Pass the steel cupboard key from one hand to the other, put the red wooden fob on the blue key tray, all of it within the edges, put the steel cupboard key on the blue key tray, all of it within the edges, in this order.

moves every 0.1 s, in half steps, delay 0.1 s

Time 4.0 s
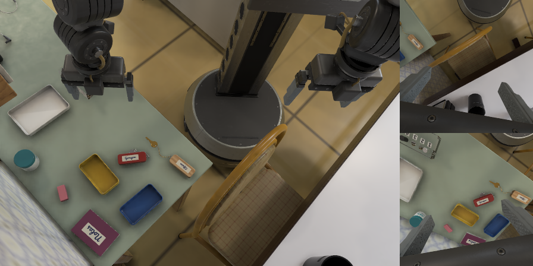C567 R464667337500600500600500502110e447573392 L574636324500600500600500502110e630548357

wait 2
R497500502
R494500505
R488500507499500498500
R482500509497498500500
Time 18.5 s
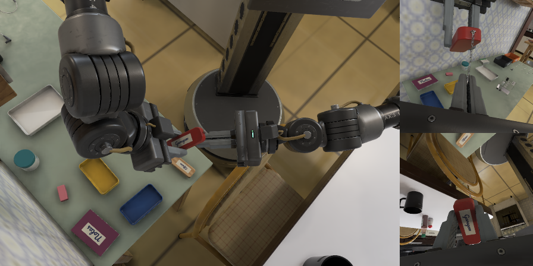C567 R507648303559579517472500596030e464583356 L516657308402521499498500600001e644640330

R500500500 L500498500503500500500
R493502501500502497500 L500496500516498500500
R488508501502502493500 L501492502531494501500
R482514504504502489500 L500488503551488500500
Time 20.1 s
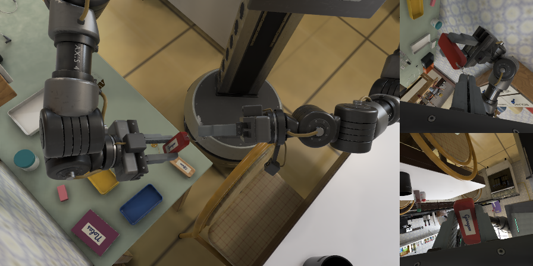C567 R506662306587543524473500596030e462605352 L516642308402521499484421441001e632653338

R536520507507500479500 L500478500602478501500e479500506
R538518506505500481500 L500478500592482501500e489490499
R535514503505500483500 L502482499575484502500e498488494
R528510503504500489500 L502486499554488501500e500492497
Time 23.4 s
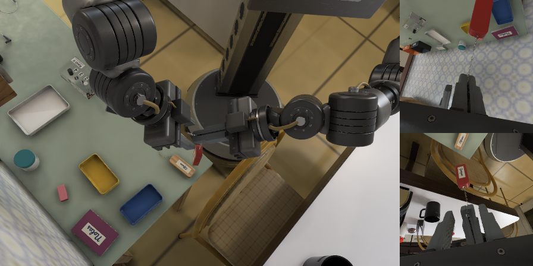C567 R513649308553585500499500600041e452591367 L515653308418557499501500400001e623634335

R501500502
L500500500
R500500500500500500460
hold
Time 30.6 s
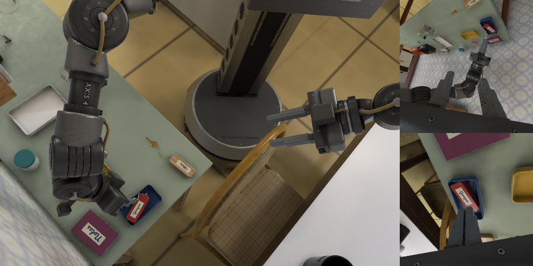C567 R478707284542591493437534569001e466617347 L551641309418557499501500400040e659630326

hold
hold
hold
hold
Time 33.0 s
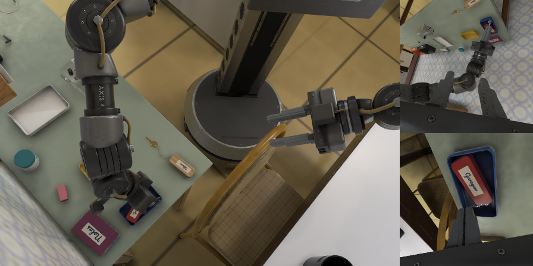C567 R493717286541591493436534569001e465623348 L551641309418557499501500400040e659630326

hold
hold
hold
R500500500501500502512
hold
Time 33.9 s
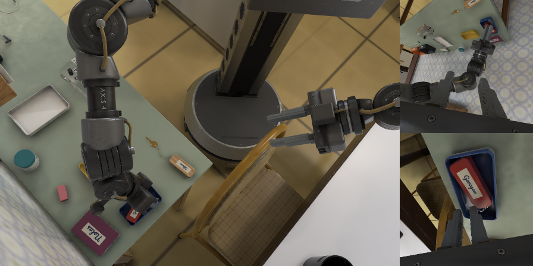C567 R493717286541591493436534569013e466623348 L551641309418557499501500400040e659630326

R491480502
R487462503
R484448502
R482432504
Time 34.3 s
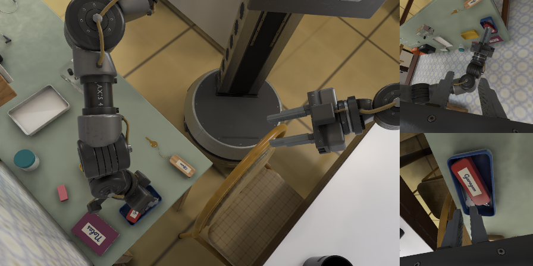C567 R491712287541591493436534569013e464618349 L551641309418557499501500400040e659630326

R484424502
R484416502
R485414504
R490428503
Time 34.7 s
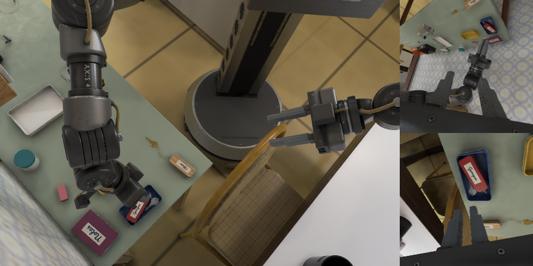C567 R487695287541591493436534569013e460609353 L551641309418557499501500400040e659630326

R491448502
R496472501
hold
hold
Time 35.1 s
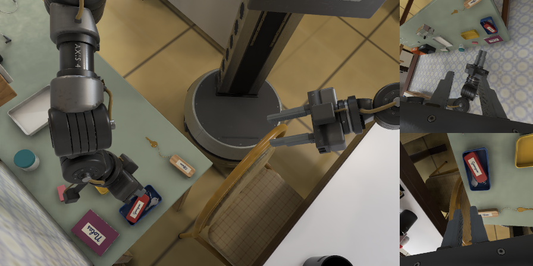C567 R486686287541591493436534569013e460605354 L551641309418557499501500400040e659630326

hold
hold
hold
hold
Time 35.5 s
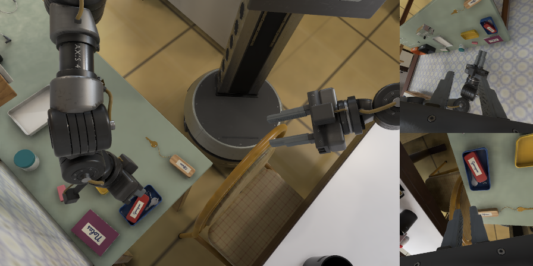C567 R486686287541591493436534569013e460605353 L551641309418557499501500400040e659630326

hold
hold
hold
hold
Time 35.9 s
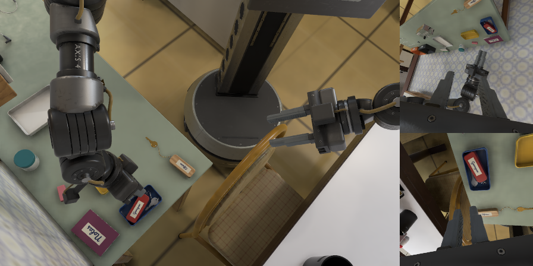C567 R486686287541591493436534569013e460605353 L551641309418557499501500400040e659630326

done
